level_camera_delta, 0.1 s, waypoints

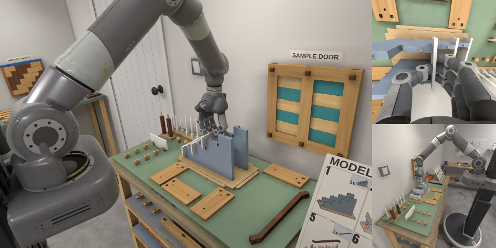R 65 462 936, -7 99 8, -66 -11 75, 1, tips 0 -13 175, 30 10 178, 0 10 178, -30 11 178. Base. Camera 647, -4 41 91, 99 11 0

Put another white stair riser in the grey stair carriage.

R500507500499501500499t500528485i500485494m500486494r500486494 B501500500
